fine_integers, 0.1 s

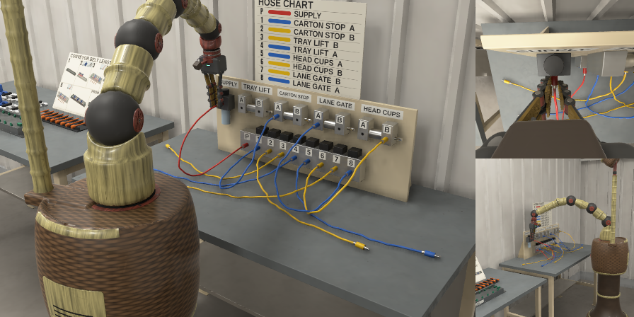R 830 122 228, 9 -3 -100, -25 -97 0, 13. Base. Camera -929 -726 805, 85 37 -38, 39 -92 -2
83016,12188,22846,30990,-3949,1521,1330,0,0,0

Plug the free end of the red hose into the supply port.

82985,12112,22925,30961,-4049,1618,35,-29,2,3
